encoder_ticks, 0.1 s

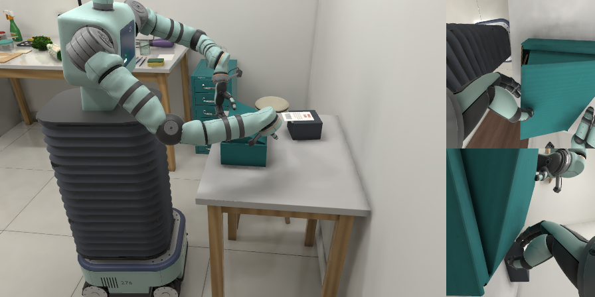R joints 46 23 -18 61 111 -77 -86, 601 -95 824, 45 38 -81, -26 92 28, 32, tips 12 17 105, 17 62 105, 3 61 105. L joints 60 42 -64 109 89 -65 -130, 450 -17 869, 49 -77 -40, 57 -7 82, 36, tips 13 -18 104, 17 -68 105, 3 -65 104. Torso joints 241. Base. Camera 445 -1207 1420, -2 86 -51, 100 1 -1
2571,2311,1845,2747,3311,1168,1068,32,12,17,105,17,62,105,3,61,105,2734,2523,1316,3285,3064,1304,570,36,13,-18,104,17,-68,105,3,-65,104,241,0,0,2048

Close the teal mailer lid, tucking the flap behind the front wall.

2571,2311,1845,2747,3311,1168,1068,32,12,17,105,18,62,105,4,61,105,2728,2524,1312,3282,3078,1304,565,20,13,-21,104,17,-64,105,3,-62,105,241,0,0,2048
